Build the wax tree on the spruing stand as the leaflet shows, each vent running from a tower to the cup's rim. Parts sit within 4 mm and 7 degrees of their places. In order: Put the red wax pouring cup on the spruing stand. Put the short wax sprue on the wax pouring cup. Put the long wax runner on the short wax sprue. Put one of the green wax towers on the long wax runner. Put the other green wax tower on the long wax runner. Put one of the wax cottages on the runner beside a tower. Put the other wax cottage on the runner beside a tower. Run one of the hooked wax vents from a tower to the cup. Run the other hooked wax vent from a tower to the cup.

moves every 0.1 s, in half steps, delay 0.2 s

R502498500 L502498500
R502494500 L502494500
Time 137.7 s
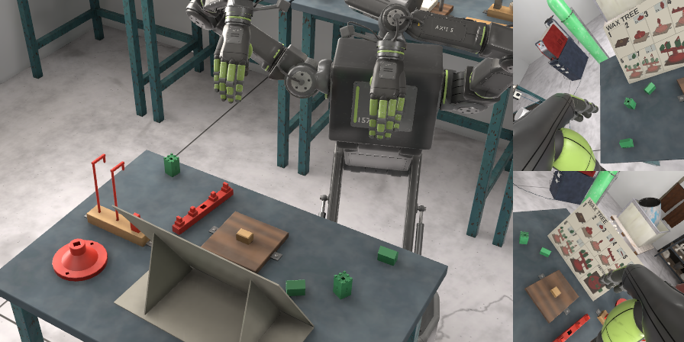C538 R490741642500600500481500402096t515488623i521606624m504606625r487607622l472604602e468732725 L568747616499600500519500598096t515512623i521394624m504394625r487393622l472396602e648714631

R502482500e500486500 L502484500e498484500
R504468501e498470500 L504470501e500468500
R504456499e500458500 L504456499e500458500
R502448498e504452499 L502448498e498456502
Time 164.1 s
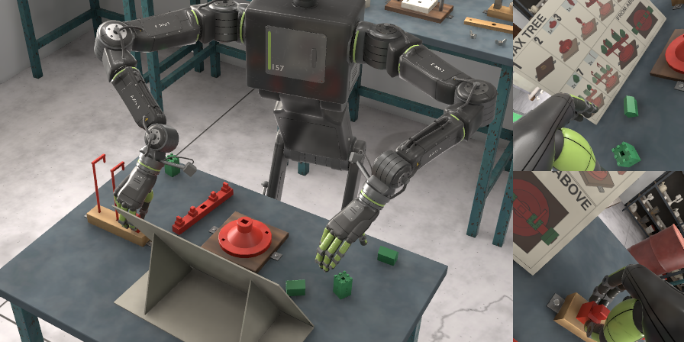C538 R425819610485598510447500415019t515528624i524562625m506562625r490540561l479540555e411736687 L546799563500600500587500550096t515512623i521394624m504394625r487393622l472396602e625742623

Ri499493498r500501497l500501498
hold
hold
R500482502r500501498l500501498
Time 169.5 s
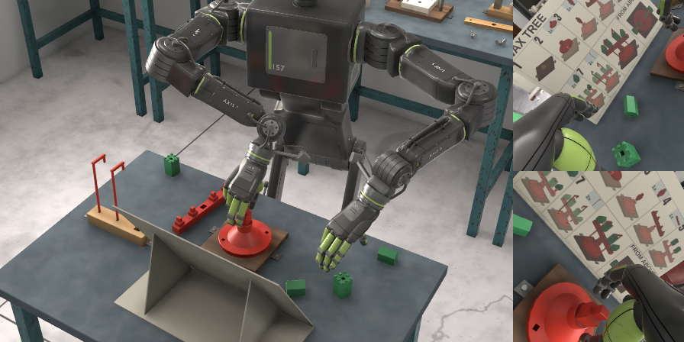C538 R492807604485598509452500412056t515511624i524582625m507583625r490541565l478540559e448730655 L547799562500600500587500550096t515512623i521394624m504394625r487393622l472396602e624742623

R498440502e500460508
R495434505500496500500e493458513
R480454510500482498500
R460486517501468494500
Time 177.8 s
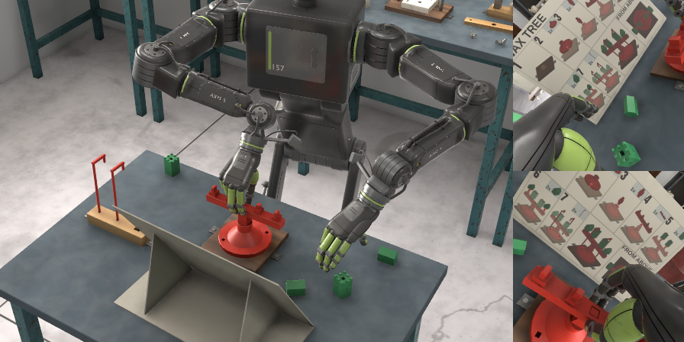C538 R492803605499600498448498414018t515529624i523562625m507562625r490543556l478542551e438736660 L547799562500600500587500550096t515512623i521394624m504394625r487393622l472396602e624742623

Li502500500m501500500r500538496l502520507
Li502500500m502500500r502563471l505552498
Lr502553450l507562471
Lr502526452l505541452
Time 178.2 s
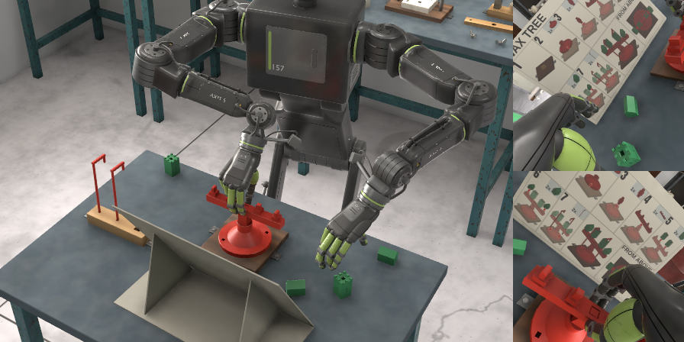C538 R492803605499600498448498414018t515529624i523562625m507562625r490543556l478542551e438736660 L547799562500600500587500550096t515512623i523395624m505394625r487434615l474420609e625742623

Rt501522493m498487495 Lr501504473
Ll500500483
hold
Rt501512497i500494498m500494497 L497504504t500489501i501515501m500512500r500500499l501499498
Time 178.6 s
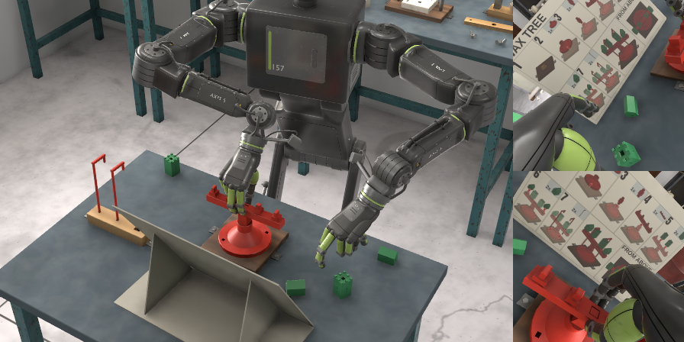C538 R492803605499600498448498414018t515529624i523562625m505562625r490543556l478542551e438736660 L547799562500600500587500550096t515512623i523394624m506394625r490460567l478462561e625742623

Rt500501500i500501500m501500500 L497518504t500488501
Rt500498500i500503500m501503500 L497534504t500486501i500513500m500512500
Rt500497500i500504500m501504500 L497546504t500488500i500504500m500511500
R500498502t500490500i500511500m500512500r500499502l500499501 L497546504t500494500i500505500m500505500
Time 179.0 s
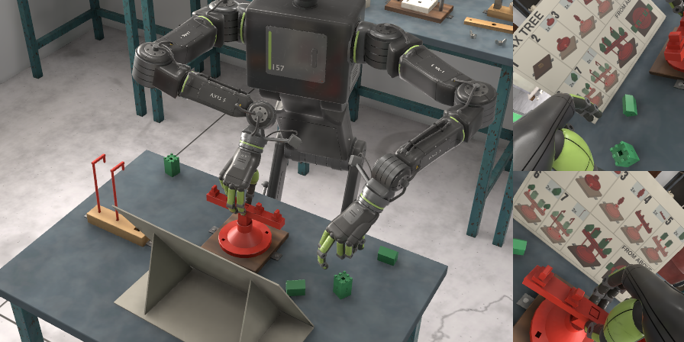C538 R492803605499600498448498414023t515527624i523565625m506564625r490543556l478542551e438736660 L546804563500600500587500550074t515498624i524410625m506407625r490460566l479461560e624743623

R500496502t500481500i500521500m500521500r501496503l500500503 L500534502t500495500m500505500
R500486502t500484500i500517500r500499505l500499503 L500518502t500497500i500502500m500501500
R497470504i500510500m500510500r500499504l501498506 L497506504t500490500i500504500m500505500r500500498l500500498
R497450504r500500507e499470504 Lt500497500i500502500m500502500r500500499l500500499
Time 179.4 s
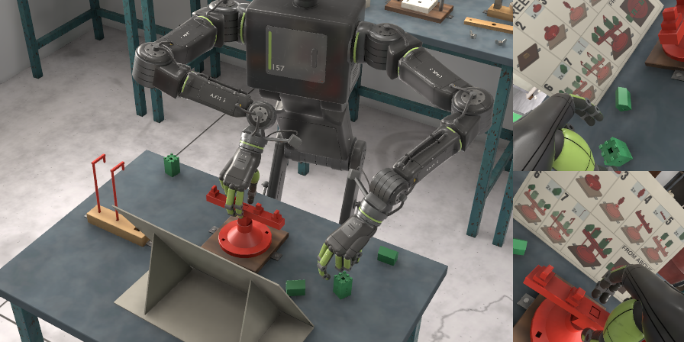C538 R493802605499600499448498414057t515511624i524583625m507583625r490540559l478541553e438736660 L546811562500600500586500550064t515492624i524414625m506413625r490460566l479461560e623747622

R499432504r500499505l500500503e497458507 Lt500502500i499500500
R494424511500494500500r500500504l500500502 Li500498500r500500501l500500501
R482428527500486498500
R467448544501478496500
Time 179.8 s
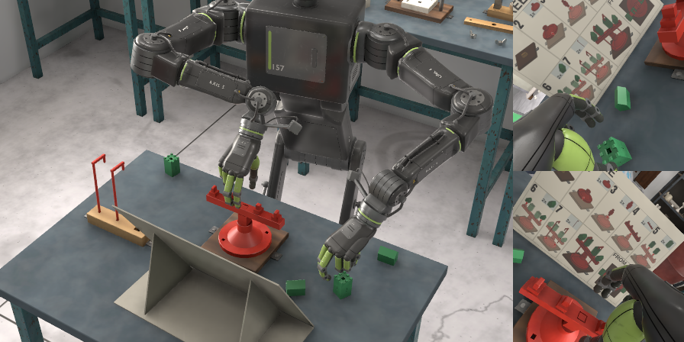C538 R492787606499600498451498413062t515508624i524585625m507585625r490540566l478540559e436728662 L546812562500600500586500550061t515491625i523415625m506415625r490460566l479461559e623747622

R454480560502470492500
R448506569502464492500
R447516571502462492500e417518592
R450516570503464493500 Le496496497
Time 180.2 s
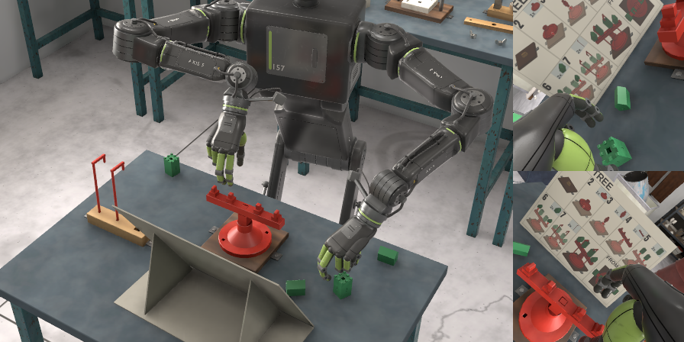C538 R482784619504600499473500404062t515508624i524585625m507585625r490540566l478539559e420727676 L546812563500600500587500550062t515492624i524415625m506415625r490460566l479461560e623747622

R450514570504464491500
R449516572502462490500
R450516570502462492500
R450514570502464492500
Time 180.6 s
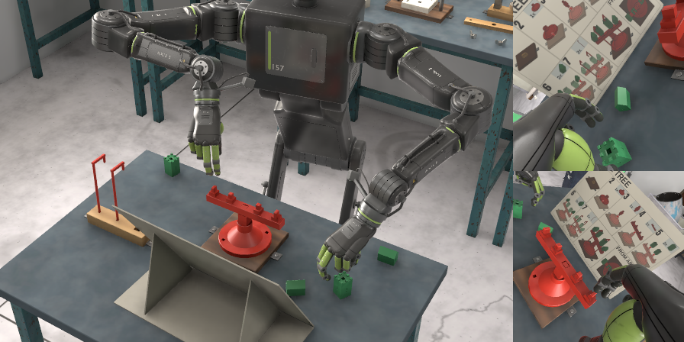C538 R473787632509600503497503400062t515508624i524585625m507585625r490540566l478539559e405732699 L546811562500600500586500550062t515492624i524415625m506415625r490460566l479461560e623746622

R450514570502464492500
R450516570502462492500
R450516568502462492500
R450516568502464492500
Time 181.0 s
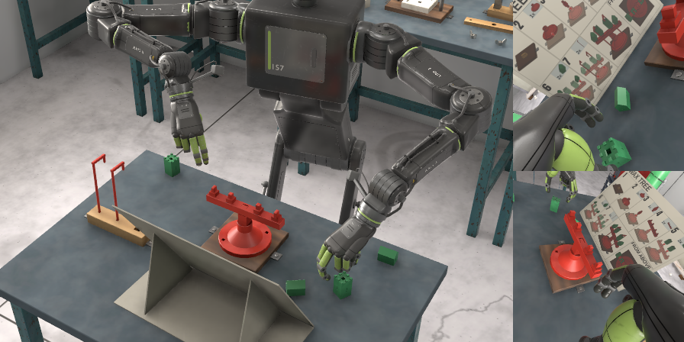C538 R462791647513599507524504403062t515508624i524585625m507585625r490540566l478539559e400738726 L546811563500600500586500550062t515492624i524415625m506415625r490460566l479461560e623746622

R450514568502462492500
R450514568502462492500
R450516568502462492500
R452516566501462494500
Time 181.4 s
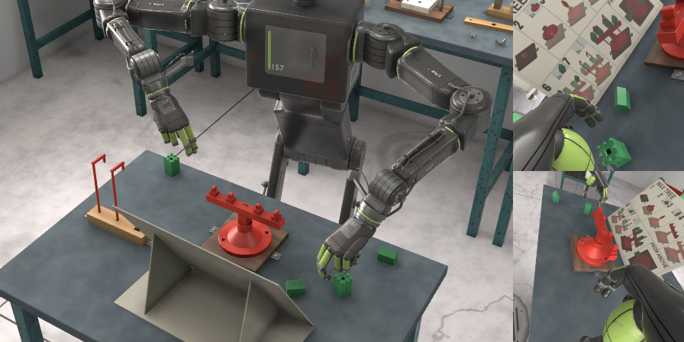C538 R451795662517598512550502413062t515508624i524585625m507585625r490540566l478539559e402742746 L546811563500600500586500550062t515492624i524415625m506415625r490460566l479461560e623746622

R456514561501464494500
R466510548501472494500
R477506534501480496500
R488502520500488498500
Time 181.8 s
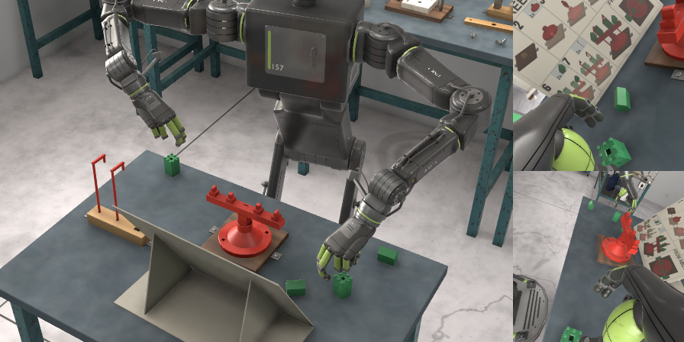C538 R441798675518597517570499429062t515508624i524585625m507585625r490540566l478539559e405743756 L546811563500600500586500550062t515492624i524415625m506415625r490460566l479461560e623746622

R496500509
hold
hold
L505508495t500495500i500505500m500505500
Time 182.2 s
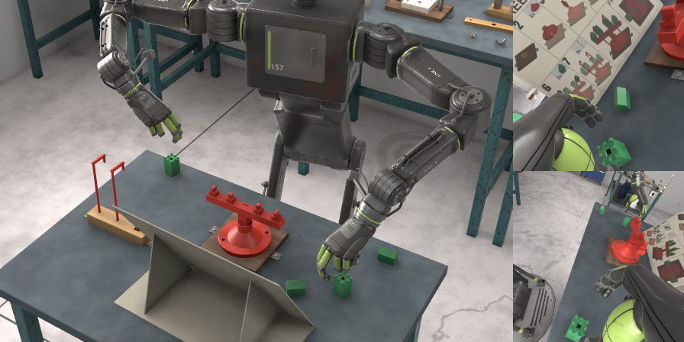C538 R439798677518597518573499432062t515508624i524585625m507585625r490540566l478539559e405743757 L546811563500600500586500550062t515492624i524415625m506415625r490460566l479461560e623746622

L508520489500498502500
L505530493t500495500i500505500m501505500
L502532498t500496500i500505500m501505500
L502530500t500496500i500505500m500505500
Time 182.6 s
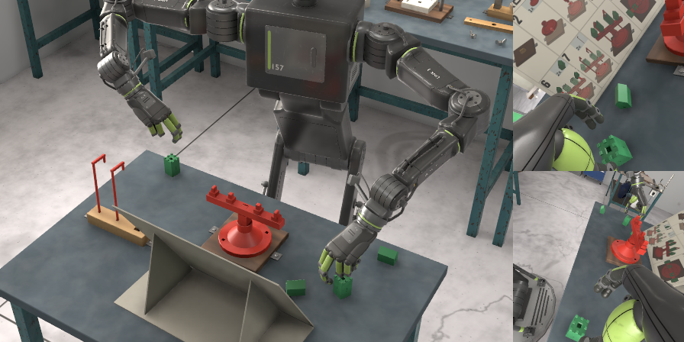C538 R439798677518597518573499432062t515508624i524585625m507585625r490540566l478539559e405743757 L546816561499600500586500551052t515487625i524420625m506420625r490460566l479461560e622749622

L504522501t500496500i500505500m500505500
L502512502t500496500i500505500m500505500
Lt500496500i500505500m500505500
Lt500496500i500505500m500505500
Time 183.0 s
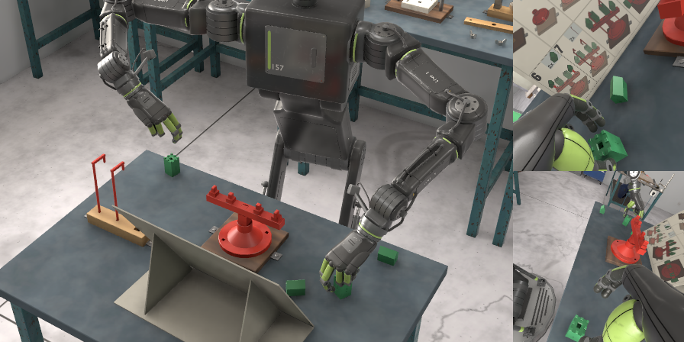C538 R439798677518597518573499432062t515508624i524585625m507585625r490540566l478539559e405743757 L547821561499600500586500551040t515482625i524426625m506427625r490460566l479461560e621751622

Lt500495500i500505500m500505500
Lt500495500i500505500m500505500
L502498500t500495500i500505500m500505500
Lt500495500i500505500m500505500
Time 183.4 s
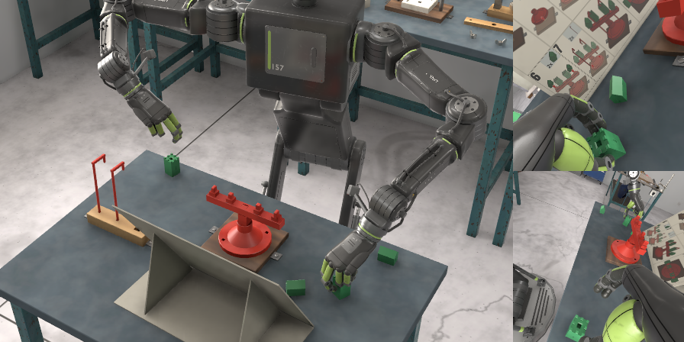C538 R439798677518597518573499432062t515508624i524585625m507585625r490540566l478539559e405743757 L547821561499600500586500551029t515477625i524433626m506433625r490460566l479461560e621751622

Lt500499500i500503500m500501500
Lt500492498i499503499m500503498r500500499l500500499
Lt501484496i499507498m499507497r500500497l500500497
Lt502478494i499509497m499510496l501500497
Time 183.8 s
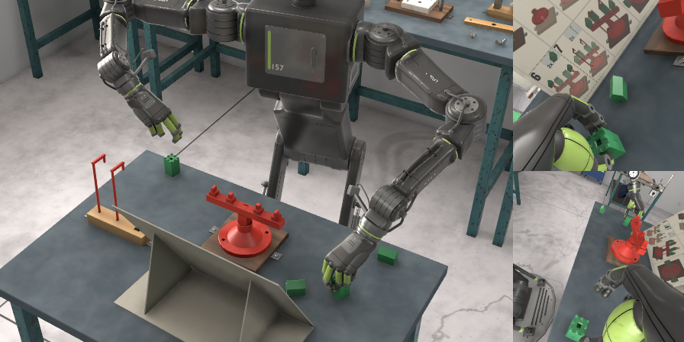C538 R439798677518597518573499432062t515508624i524585625m507585625r490540566l478539559e405743757 L547821561499600500586500551026t515476625i524434626m507435625r490460565l478461559e621751622

Li499510497r500500497
L502494502t502479494i498511497m500510496r500500497l501499498
L502480502l501500498
L497464504r500500497l500500498
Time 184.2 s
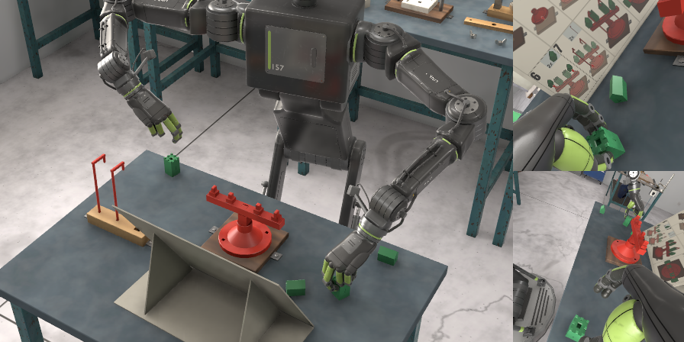C538 R439798677518597518573499432062t515508624i524585625m507585625r490540566l478539559e405743757 L547821561499600500586500551025t515475624i524435625m506435625r490460562l479460556e621751622

L483444515498494500500r500500497l500500498e504466499
L468430530500488500500
L455422540500484500500r500499497l500499498
L448420545500484500500
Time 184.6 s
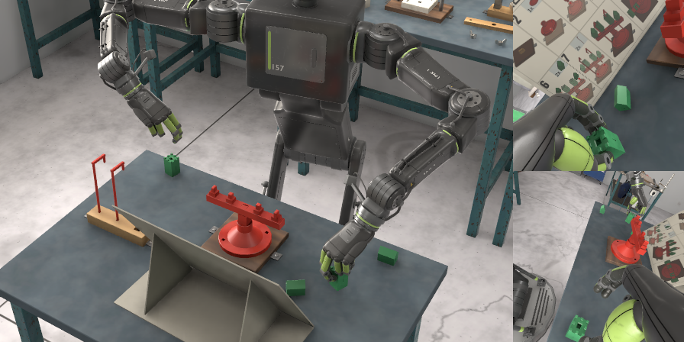C538 R439798677518597518573499432062t515508624i524585625m507585625r490540566l478539559e405743757 L543810564499600500584501555025t515475624i523435626m506435625r490460559l479460554e622745622

L444420548500482500500
L444422548500482500500r500499499l500499499
L441426550500482500500e466460485
L437432553500480500500e458456484
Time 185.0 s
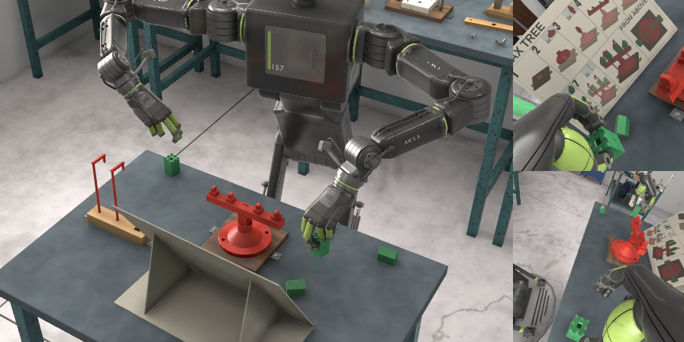C538 R439798677518597518573499432062t515508624i524585625m507585625r490540566l478539559e405743757 L529791575500600499575501566025t515475624i523435626m506435625r490459557l478459552e620737620

L432444558502480500500t501479494r499498499l500500499e449458482
L427458563502480500500
L424468567500482500500
L423480569500482500500
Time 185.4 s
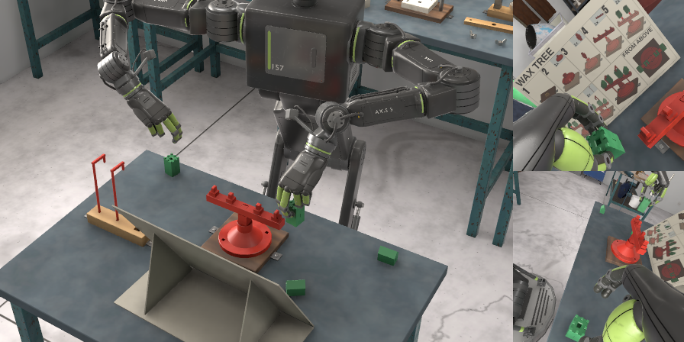C538 R439798677518597518573499432062t515508624i524585625m507585625r490540566l478539559e405743757 L516782586500600500566500575025t515475624i523435626m506435625r490457556l478458551e609728617

L428486563500484500500
L439494553500486500500e427482490
L465508534e450492494
L489518512500496500500
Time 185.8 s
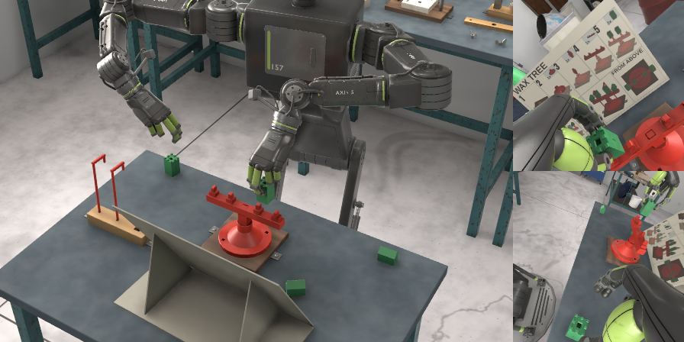C538 R439799677518597518573499432062t515508624i524585625m507585625r490540566l478539559e405743757 L500779600500600500556500583024t515475624i523435626m506435625r490457556l478458551e592724613

L502516502
hold
hold
hold
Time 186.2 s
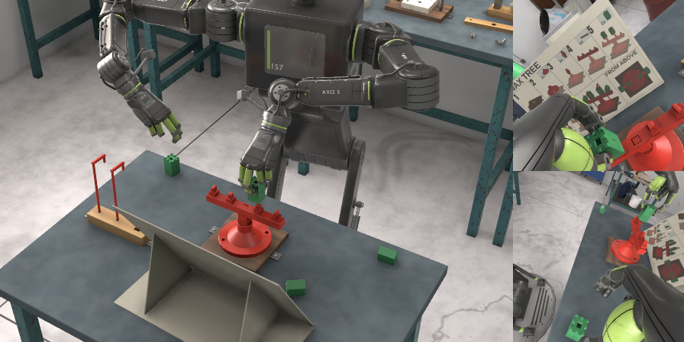C538 R439798677518597518573499432062t515508624i524585625m507585625r490540566l478539559e405742757 L499782601500600500555500584024t515475624i523435626m506435625r490457556l478458551e589725613

L507504497501498504500
L512512492501498506500
L511518494501498504500
R504498501 L509520498
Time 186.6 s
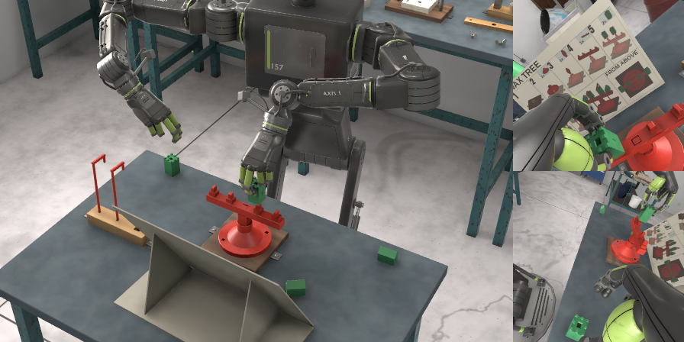C538 R439799677518597518573499432062t515508624i524585625m507585625r490540566l478539559e405742757 L499783600498600500554501584025t515475624i523435626m506435625r490457556l478458551e591727613

L504520499500500502500
L502518502
L502508502
hold
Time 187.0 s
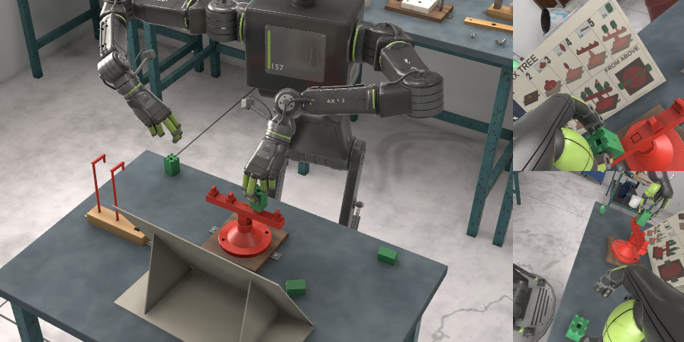C538 R439799677518597518573499432062t515508624i524585625m507585625r490540566l478539559e405742757 L500788599497600501554501584024t515475624i523435626m506435625r490457556l478458551e591730612

hold
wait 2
L504500501
L506500501
Lt503479494m499510497
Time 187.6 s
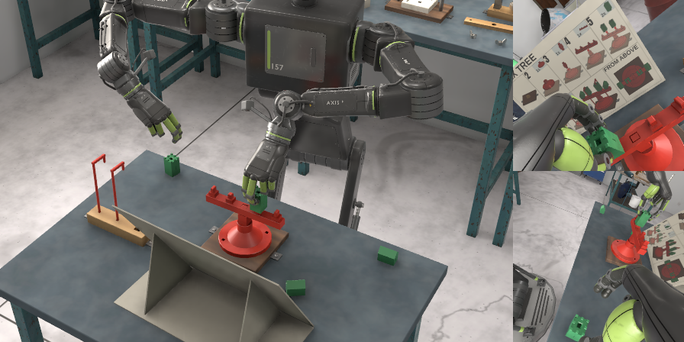C538 R439799677518597518573499432062t515508624i524585625m507585625r490540566l478539559e405742757 L500788600497600501554501584024t515475624i523435626m506435625r490457556l478458551e591730612

L504498501
hold
hold
R502512500502500502500 Lt502484496i500508498m500507497
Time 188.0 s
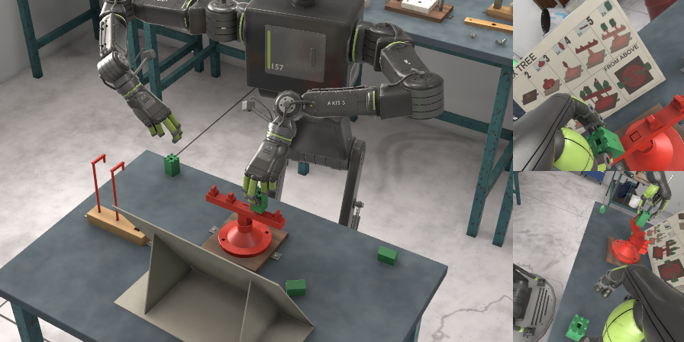C538 R439799677518597518573499432062t515508624i524585625m507585625r490540566l478539559e405742757 L500788599497600501554501584024t515475624i523435626m506435625r490457556l478458551e592730612

R502526500 L504496503t500495499i500503499m500502499
R504540501 Lt500501500i500499500m500499500
R504548501 L504496501t500503500i499497500m500497500
R504542501 Lt500505500i499495500m500495500
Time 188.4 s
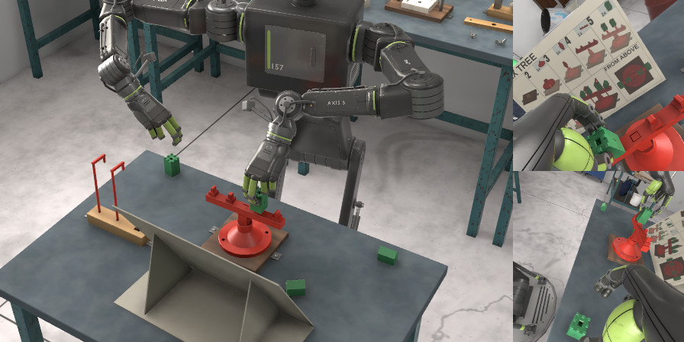C538 R439803677518597519573500432062t515508624i524585625m507585625r490540566l478539559e404743755 L500788599497600501554501584026t515476624i524434626m506435626r490457556l478458551e592730612

R504528501 L504492503t500516499i500484499m500481499r500502504l501501504
R502512500 L504476503t500521500i500476500m500478500r500501504l500501503
L506460501t500516500i501481500m500481500r500502507l501502506
L515452495500508500500m500491500r500501504l500501503e521474508
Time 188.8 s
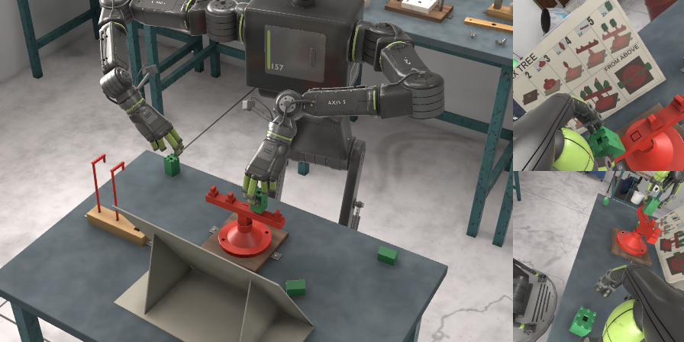C538 R440811677517597519573500432062t515508624i524585625m507585625r490540566l478539559e404743753 L500786600497600501554501584057t515490624i523418626m506417625r490458559l478459553e592729612

L533458488500518500500r500500503l500500503e542480512
L560486477500532500500r500500502l500500502
L580516467500546500500r500500502
L593532461500554498500r500500502
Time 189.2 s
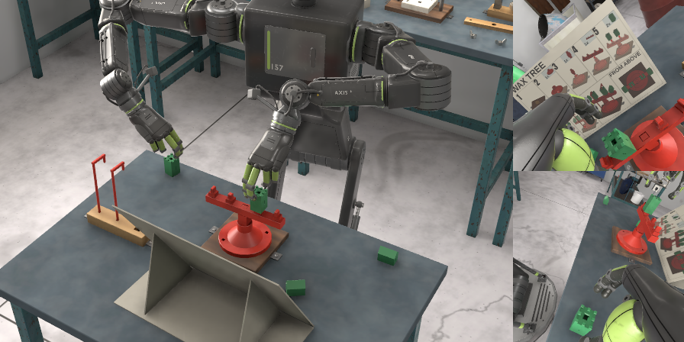C538 R439811677518597519573500432062t515508624i524585625m507585625r490540566l478539559e404743753 L507779597497600501565501576075t515498624i524408626m506408625r490459563l478460557e602726615

R504498501 L597532462500556500500r500500502l501500501
L596532468500558500500
L597532474498558500500r500501501l501500501
L597532482498558500500
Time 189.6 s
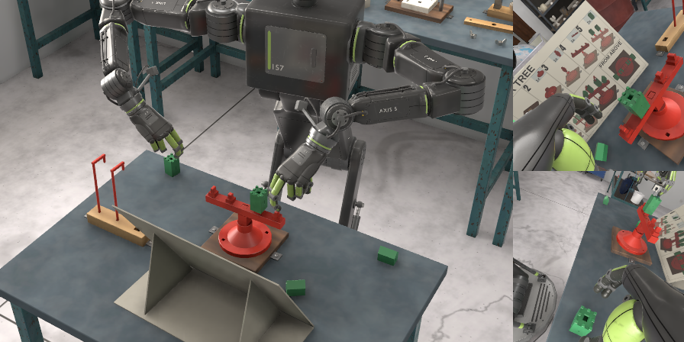C538 R440811677517597519573500432062t515508624i524585625m507585625r490540566l478539559e404743754 L524785589498600502587501549075t515498624i524408626m506408625r490459565l478461559e622735622

L600532491498558500500
L602534500500560500500e536524525
L602532508500558498500e530514524
L601532514498558498500
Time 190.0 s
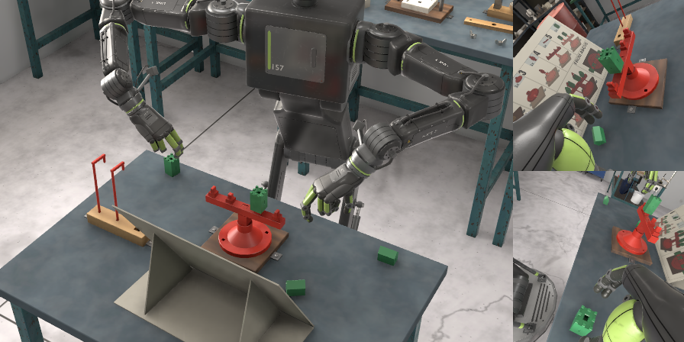C538 R440811677517597519573500432062t515508624i524585625m507585625r490540566l478539559e404743754 L545792586498600501600501509075t515498624i524408626m506408625r490460566l479461559e633742629

L599532517498556498500
L586526517500550498500
L571520514500542498500
L551516510500530498500
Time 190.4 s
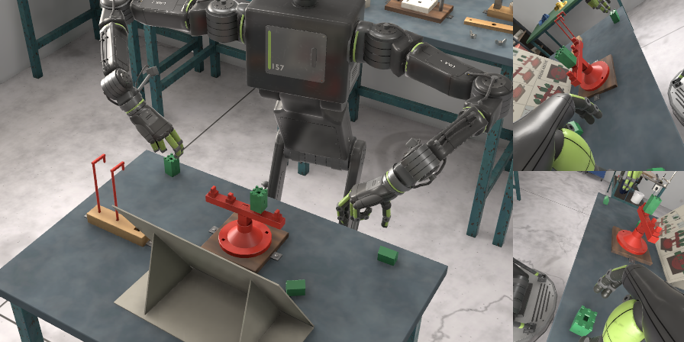C538 R440811677517597519573500432062t515508624i524585625m507585625r490540566l478539559e404743753 L567800588499600500595501468075t515498624i524408626m506408625r490460566l479461559e638744633

L531510506500518498500
L516502503500510500500
hold
hold
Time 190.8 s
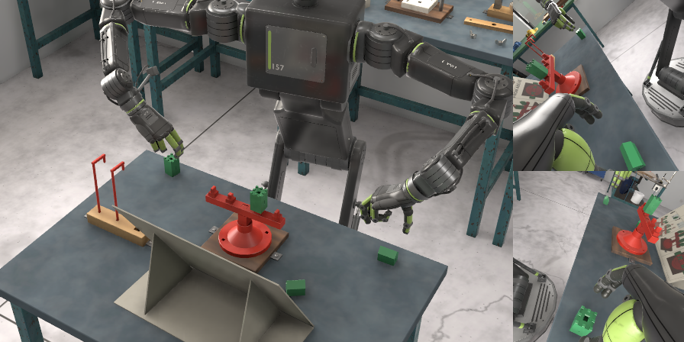C538 R440811677517597519573500432062t515508624i524585625m507585625r490540566l478539559e404743753 L577803589499600500587501450075t515498624i524408626m506408625r490460566l479461559e638745634

hold
hold
L500500502
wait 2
L500498502
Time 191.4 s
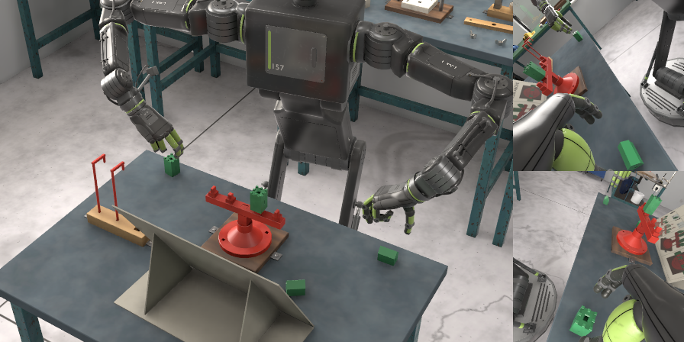C538 R440811677517597519573500432062t515508624i524585625m507585625r490540566l478539559e404743753 L576803589499600500586500450075t515498624i524408626m506408625r490460566l479461559e638745634

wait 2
R502514500t500506500i500495500m500495500
R504528501
R504536501i500495500m500495500
R502536500t500504500i500495500m500495500
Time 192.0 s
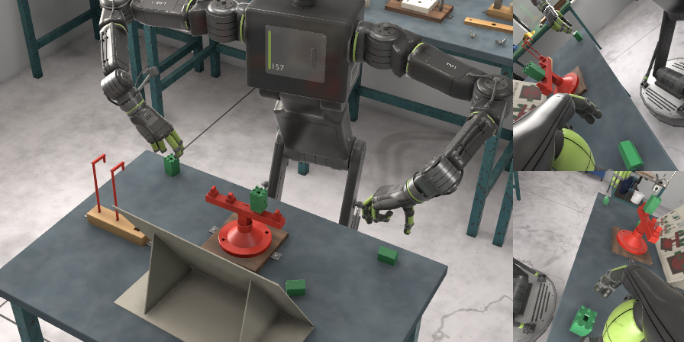C538 R440813677517597519573500432057t515510624i524583625m507583626r490540566l478539559e403743752 L576803589499600500586500450075t515498624i524408626m506408625r490460566l479461559e638746634

R500532502t500504500i500495500m500495500
R500526502t500504500i500495500m500495500
R502514502t500504500i500495500m500495500
R502504502t500504500i500495500m500495500
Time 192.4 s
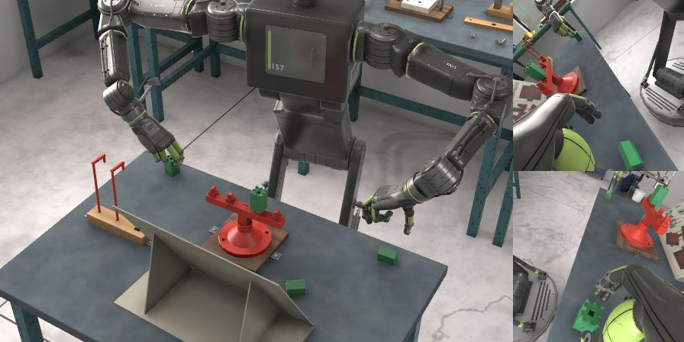C538 R440821677517597519573500432045t515516624i524576625m506577626r490540566l478539559e403744749 L576803589499600500586500450075t515498624i524408626m506408625r490460566l479461559e638746634

Rt500504500i500495500m500495500
Rt500504500i500495500m500494500
Rt500504500i500495500m500495500
Rt500504500i500495500m500494500
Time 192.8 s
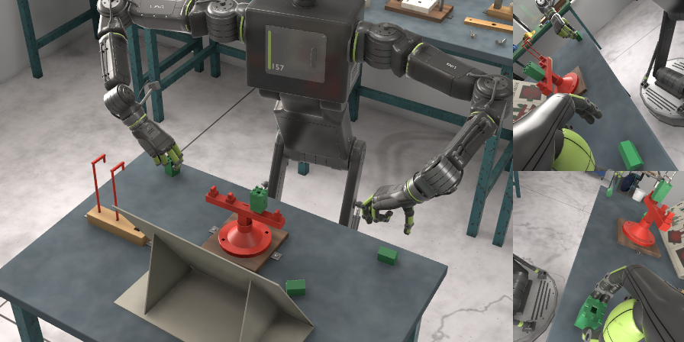C538 R440822677517597519573500432035t515520624i524570625m506570626r490540566l478539559e403744749 L576803589499600500586500450075t515498624i524408626m506408625r490460566l479461559e638745634

Rt500504500i500495500m500494500
Rt500499500i500494500m500499500
Rt501507498i500497499m500497498r500500499
Rt501516496i499495498m499494497r500500497l501500498
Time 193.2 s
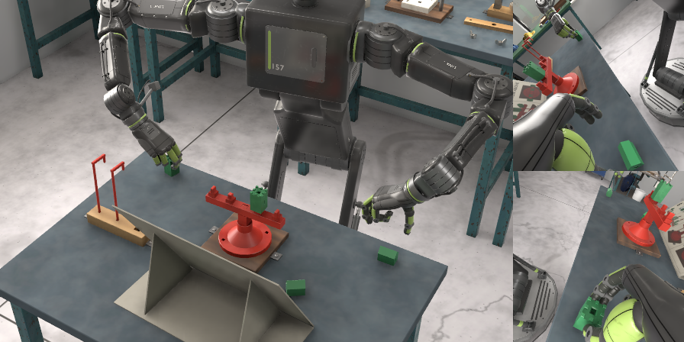C538 R440822677517597519573500432027t515523625i524565626m507565626r490540566l478539559e403744749 L576803589499600500586500450075t515498624i524408626m506408625r490460566l479461559e638745634

Rt502523494i499493497m499491496
Rt502521495i499491497r500500497l501501497
Ri499490497m500490496r500500497
Rl500500498
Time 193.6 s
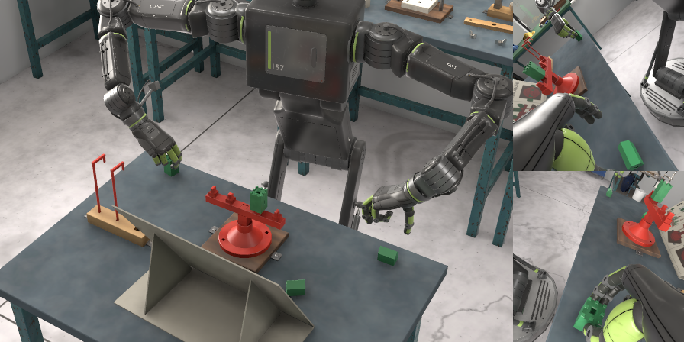C538 R440822677517597519573500432025t515525624i524565625m506565625r490540563l479540557e403744749 L576803589499600500586500450075t515498624i524408626m506408625r490460566l479461559e638746634

R502496500r500500497l500500498
hold
Ri498490497r500501497l500501498
hold
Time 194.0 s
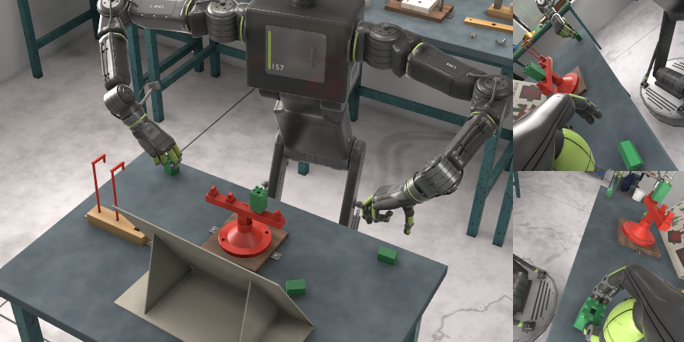C538 R440822677517597519573500432025t515525624i524565625m507565625r490540560l479540554e402744749 L576803589499600500586500450075t515498624i524408626m506408625r490460566l479461559e638746634

Rr500501498l500501498
hold
R502490500r500501498l500501498
R502474500
R508456491500506500500
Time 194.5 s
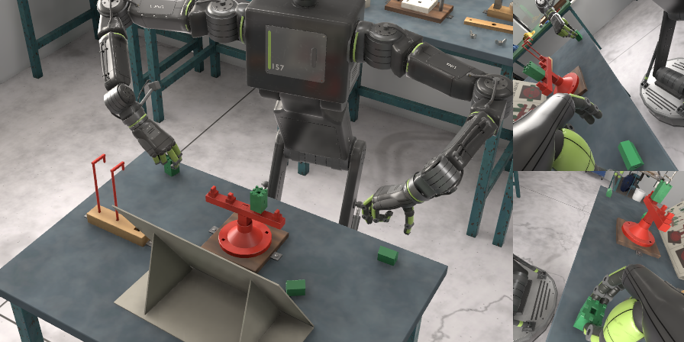C538 R440822677517597519573500432025t515525624i524565625m507564625r490541557l478541552e403744749 L576803589499600500586500450075t515498624i524408626m506408625r490460566l479461559e638746634

R519444475500518500500
R528440461500528500500
R534440452500532500500
R537440448500534500500
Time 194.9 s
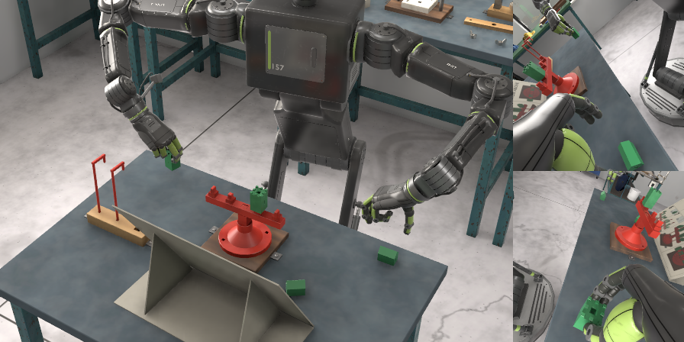C538 R444811671519597517564500423025t515525624i524565625m507564625r490542556l478542551e403743751 L576803589499600500586500450075t515498624i524408626m506408625r490460566l479461559e638745634

R537440446500536500500
R537442446500538500500
R539442446498538500500e490486455 Le500500498
R539444446498536500500e492480447
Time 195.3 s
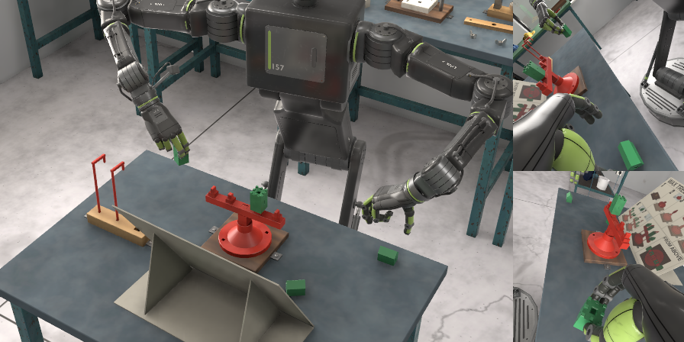C538 R452798659522597511542501409025t515525624i524565625m507564625r490542556l478542551e401743745 L576803589499600500586500450075t515498624i524408626m506408625r490460566l479461559e638746634

R537448444500536500500e492476435
R540456443500538500500
R542460443500538500500
R544466439500538500500
